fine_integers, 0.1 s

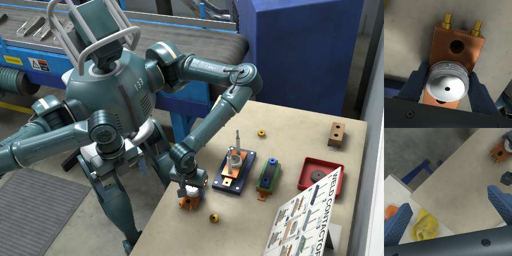R 386 -158 276, 0 0 -100, 0 100 0, 110. L 362 57 23, -5 10 -99, -86 -50 -1, 54. Base. Camera 1063 -327 1076, -62 37 -69, 59 80 -11
38616,-15768,27622,6,-31402,-1,11000,36156,5700,2294,-26666,15307,1485,5371,0,0,0

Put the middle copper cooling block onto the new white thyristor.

38542,-15785,27655,8,-31414,-5,11000,36130,5839,6194,-26643,15290,1441,4376,-10,-4,1
